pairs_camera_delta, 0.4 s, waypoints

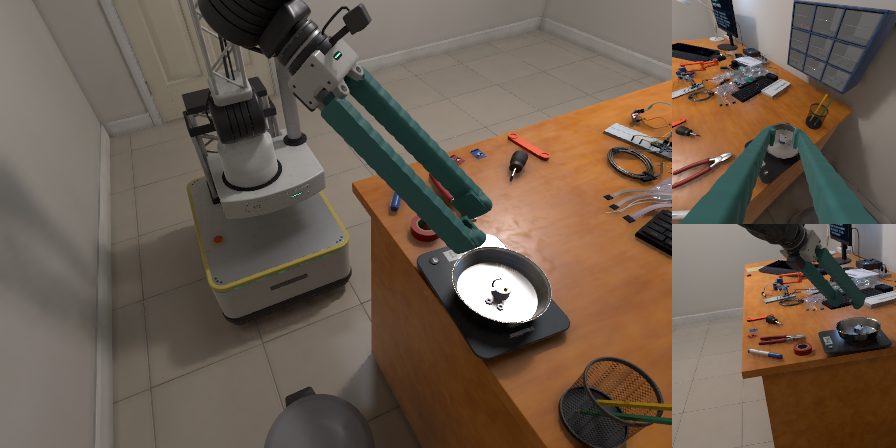R 190 -8 573, 72 65 26, -38 67 -64, 45. Camera 589, -7 -70 -71

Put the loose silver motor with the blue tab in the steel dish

position x=-17 y=-14 z=-5 rotation rx=+0.3 ry=-0.4 rz=+0.2
